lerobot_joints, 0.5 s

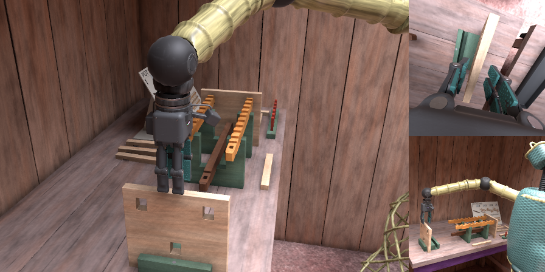R joints 103 -5 65 61 -66 -75 -105, 838 248 237, 1 0 -100, 25 97 0, 43. Torso joints 725. Base. Camera 808 926 621, -4 -92 -40, -100 4 0
{"j1.pos": 103.4, "j2.pos": -5.3, "j3.pos": 65.5, "j4.pos": 61.0, "j5.pos": -65.6, "j6.pos": -74.9, "j7.pos": -105.1, "grip.pos": 38, "t1.pos": 725.3, "forward.pos": 0.0, "left.pos": 0.0, "turn_left.pos": 0.0}

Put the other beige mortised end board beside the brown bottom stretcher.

{"j1.pos": 101.0, "j2.pos": -5.3, "j3.pos": 64.8, "j4.pos": 61.3, "j5.pos": -67.4, "j6.pos": -73.1, "j7.pos": -104.5, "grip.pos": 38, "t1.pos": 725.6, "forward.pos": 0.0, "left.pos": 0.0, "turn_left.pos": 0.0}
